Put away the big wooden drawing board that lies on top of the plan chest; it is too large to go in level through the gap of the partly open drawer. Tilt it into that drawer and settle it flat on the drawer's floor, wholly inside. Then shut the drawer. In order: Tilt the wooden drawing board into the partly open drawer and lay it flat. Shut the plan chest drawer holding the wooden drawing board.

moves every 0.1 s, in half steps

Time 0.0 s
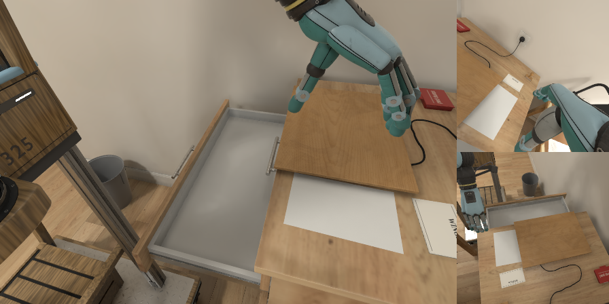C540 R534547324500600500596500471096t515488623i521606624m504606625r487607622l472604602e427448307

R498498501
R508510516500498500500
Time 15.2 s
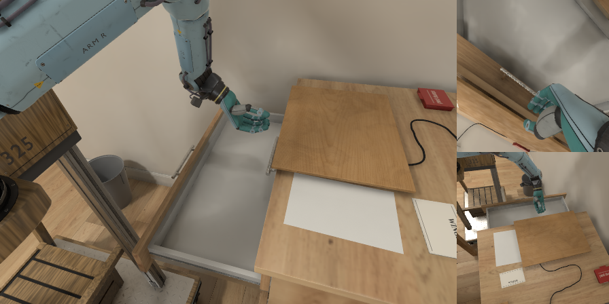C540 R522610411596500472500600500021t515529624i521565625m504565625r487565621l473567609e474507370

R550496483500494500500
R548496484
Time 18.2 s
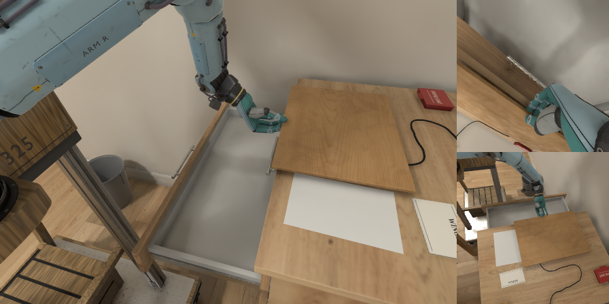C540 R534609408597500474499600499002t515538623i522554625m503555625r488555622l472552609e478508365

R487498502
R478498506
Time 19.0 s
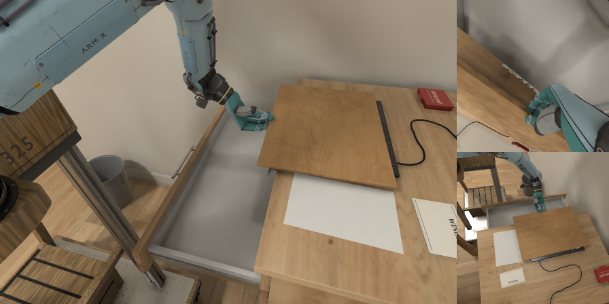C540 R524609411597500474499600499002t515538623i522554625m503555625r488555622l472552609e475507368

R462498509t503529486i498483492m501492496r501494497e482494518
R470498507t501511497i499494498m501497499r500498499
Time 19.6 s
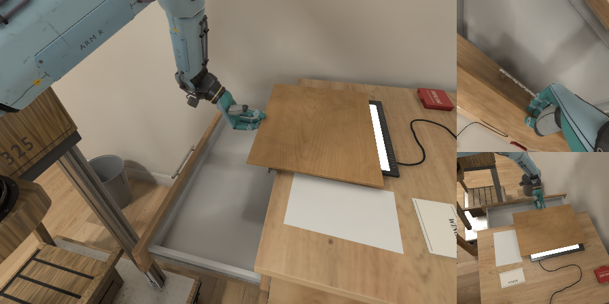C540 R519609412597500474500600500006t515535624i522556626m503557625r487556622l472553609e473506371

Rt500498499i500503499m500503499r500503500l500504500
Rt500494500i500508500m500507500r500508500l500508500
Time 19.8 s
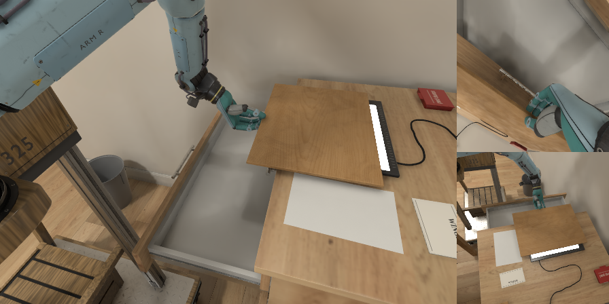C540 R519609412597500474500600500009t515534623i522558625m503558625r487558622l472555609e473506371

Rt500492500i500508500m501508500r500509499l500512500
Rt500495501
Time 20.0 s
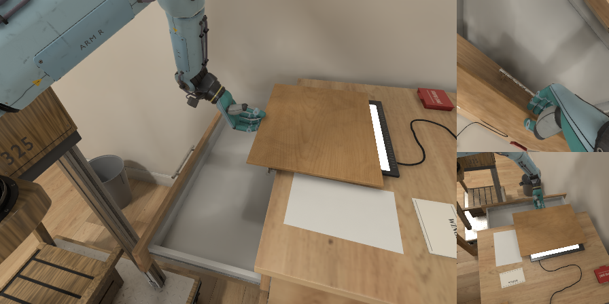C540 R519609412597500474500600500020t515529624i522564625m503563625r487564622l472562609e473506371

Ri499502500r500503500l500507500
R503496496
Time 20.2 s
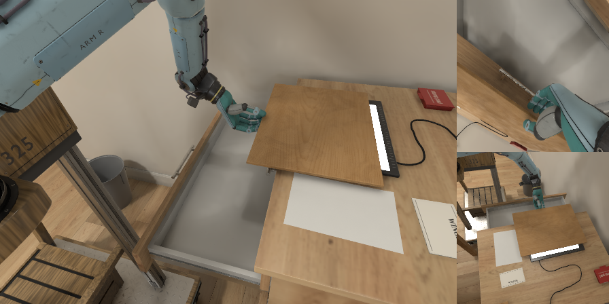C540 R519609412597500474500600500022t515528624i521565625m504565625r487566622l472566609e473506371

R509496496t500501500
R521496492502502499500t500501500
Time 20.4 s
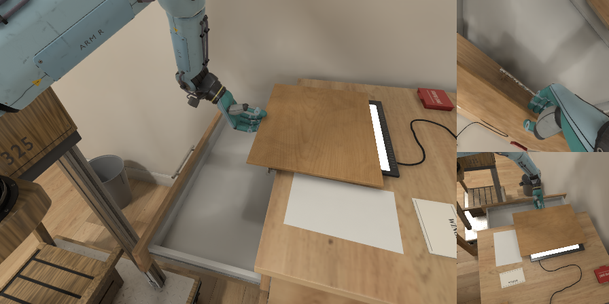C540 R520609412597500474500600500022t515528624i521565625m504565625r487566622l472567609e473506371

R535498490
R542498487500504500500
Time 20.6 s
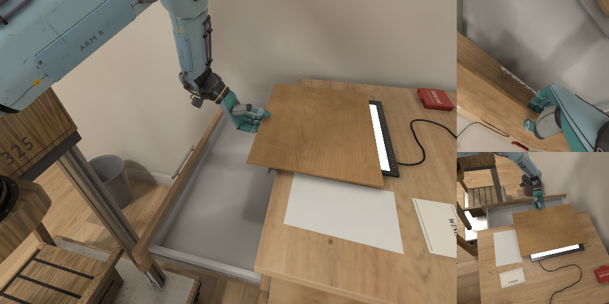C540 R523609411596500474500600500021t515529624i521565625m504565625r487566622l472567609e474506370

R549496486500504500500
R542496487500504500500t500503500i500497500m500497500r500496500l501496500
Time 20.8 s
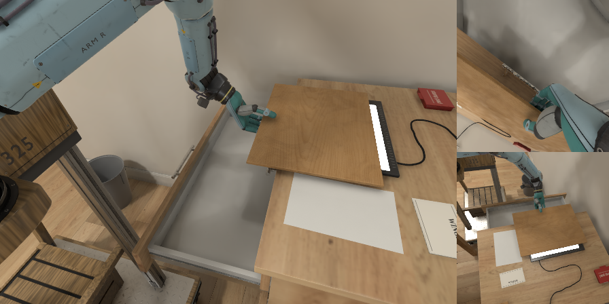C540 R527609410596500472500600500021t515529624i521565625m504565625r487566622l472567609e475507369

R537496489t500505500i500496500m500495500r500494500l501494500
R523496493500502500500i500495500r500494500
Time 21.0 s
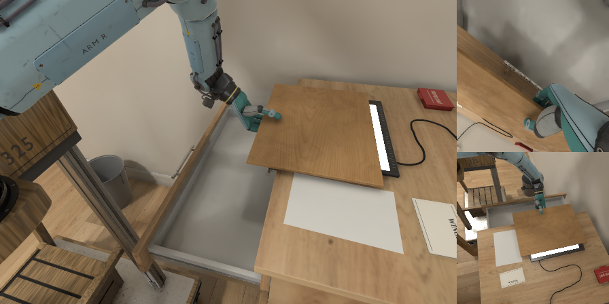C540 R530609409596500472500600500015t515532624i521562625m504562625r487562622l473563609e476507368

Rt500504500i500495500m500495500r500494500l500495500
Rt500504500i500495500m500495500r500494500l500495500
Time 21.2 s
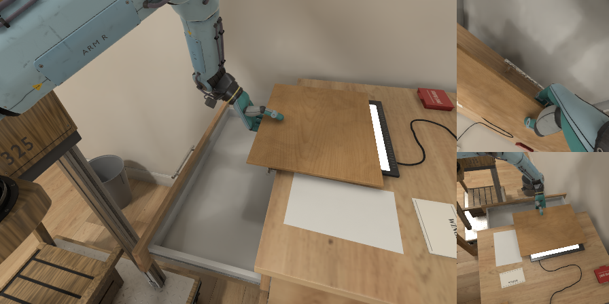C540 R531609409596500471500600500010t515534624i521559625m504559625r487558622l473560609e477508367

Rt500504500i500495500m500495500r500494499l500495500
R499498498t500504500i500495500m500495500l500494500
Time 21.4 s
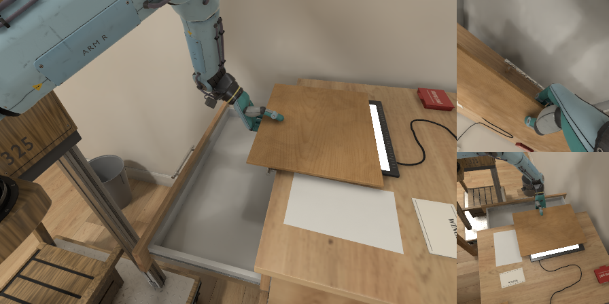C540 R531609409596501471499600500006t515536624i521557626m504557626r487556622l472557609e477508367

Rt500501500i500499500m500499500r500498499
Rt501515495i499492497m501496498r501497499
Rt504531485i499485492m501492495r501495498l501498499
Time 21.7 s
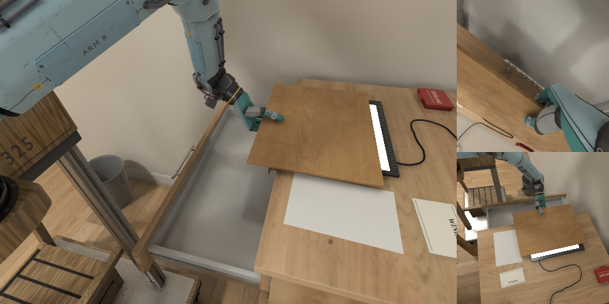C540 R531609409596500471499600500004t515537624i521556625m504556626r487556622l472555610e477508367

R499490498t506540476i499479489m501488493r501494497l501497499
R499482498t505539477
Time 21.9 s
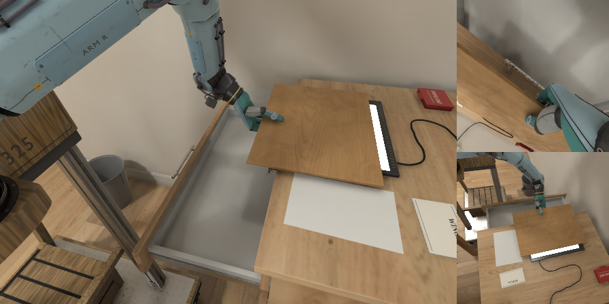C540 R531609409596500471499600499002t515539624i520555625m504556625r487556622l472555610e477508367

R497466499i499478490
R497448499m501488494l502496499
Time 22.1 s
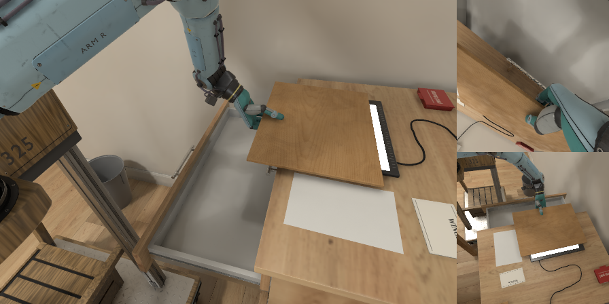C540 R531606409596500471499600499002t515539623i519556625m504556625r487556622l472555610e476506367

R496432497
R497420495i500478489
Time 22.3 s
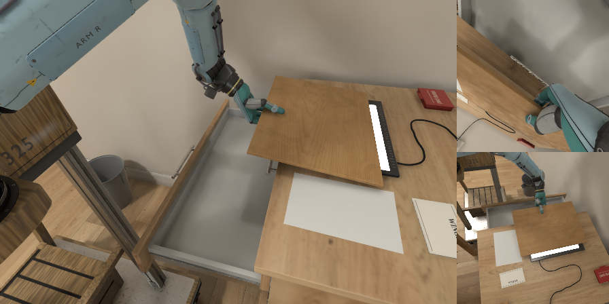C540 R531601409596501471499600499002t515539624i520555625m506556625r487555621l473554609e475503365

R495414494
R491414495503502496500
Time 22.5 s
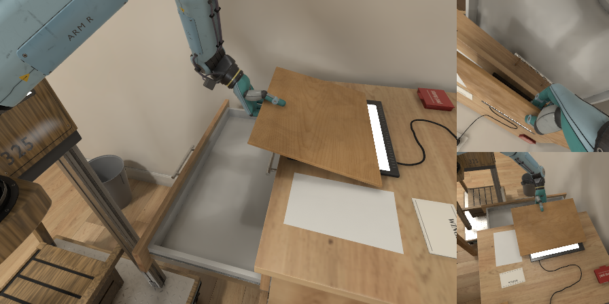C540 R531594408596501471499600500002t516538624i521555625m506556625r487555621l473552609e474498363

R486416498
R481422498t505539477i498479490r501496499l499499500
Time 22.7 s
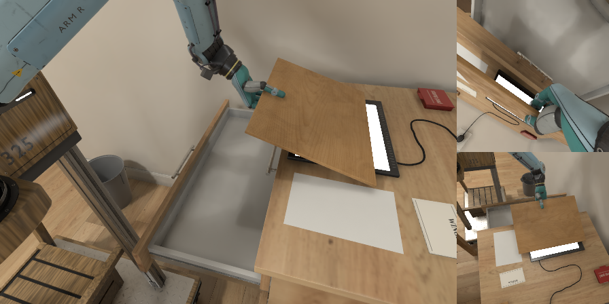C540 R530588408596502471499600500003t516538624i522555625m506556625r487555621l473552609e472493360

R473428499
R462440505
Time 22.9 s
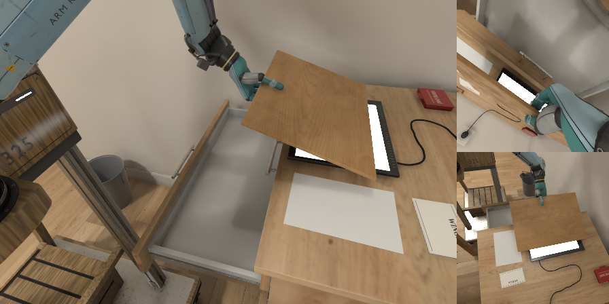C540 R528582408596502471498600501003t516538624i521556625m506556625r488555622l472552609e470489358

R463456506
R474474506
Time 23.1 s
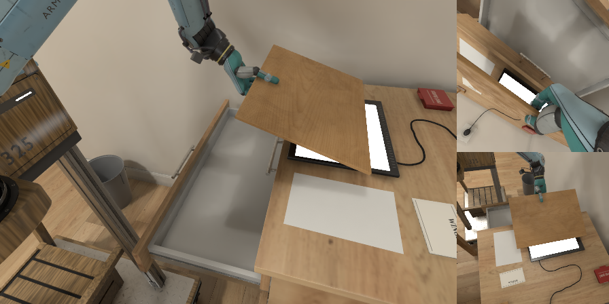C540 R525580409596502471498600501003t516538624i521556625m506556625r488555622l472552609e468486358

R487486502
hold
